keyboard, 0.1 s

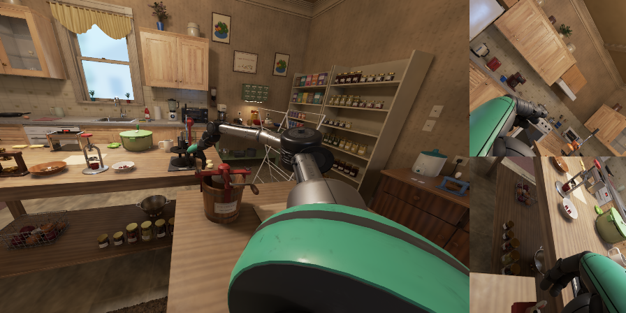R -154 309 666, 6 98 20, -95 -1 31, 46, tips 15 16 125, 24 77 125, 6 78 125, -10 41 65, -21 39 60. L -558 143 -66, -45 -9 89, 85 25 46, 96, tips 15 12 123, 21 -106 124, 4 -106 125, -13 -107 122, -28 -104 102. Base. Head -60 18. Camera 1387, 2 35 94, 100 -7 0

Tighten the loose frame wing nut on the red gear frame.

R> d1 f4 i3 q10
